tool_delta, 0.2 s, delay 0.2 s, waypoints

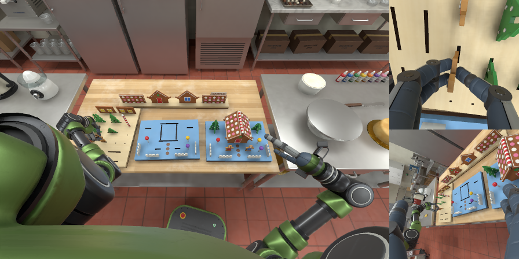R 285 526 253, -57 36 74, 60 80 7, 126, tips 0 -75 146, 12 74 147, -12 74 147. L -570 854 460, 0 100 -7, 4 7 100, 1, tips 0 9 145, 12 -9 147, -12 -10 146. Base. Camera 1795, 0 86 51, 100 0 0

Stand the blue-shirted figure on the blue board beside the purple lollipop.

R500500500t500500500 L470474489501499491499t500484492i500514494m500512495
